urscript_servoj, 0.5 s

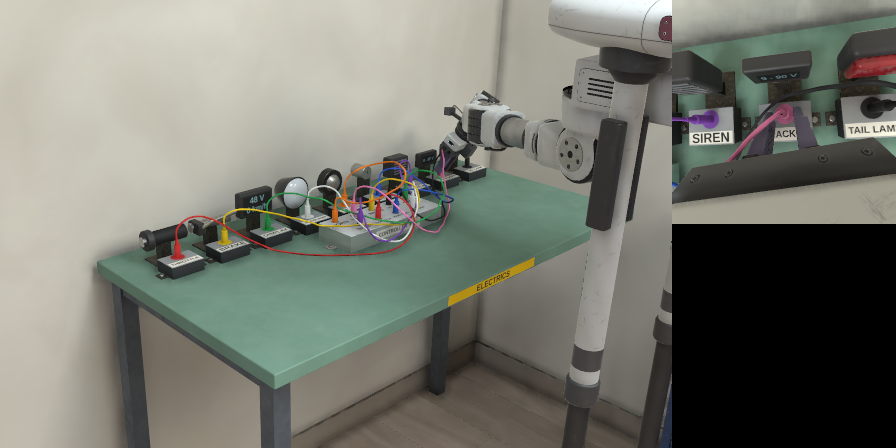R joints 16 84 92 40 -58 -71 -71, 914 -398 54, 52 7 -85, 14 -99 0, 26. Torso joints 667. Base. Camera -478 1283 732, 68 -63 -37, -67 -74 1
servoj([0.2859, 1.4601, 1.6138, 0.6986, -1.0143, -1.2463, -1.2430])
rq_move(194)
set_torso([0.667])
set_base([0.000, 0.000, 0.0000])

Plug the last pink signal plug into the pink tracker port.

servoj([0.1857, 1.6105, 1.5881, 0.9818, -1.0823, -1.4388, -1.3397])
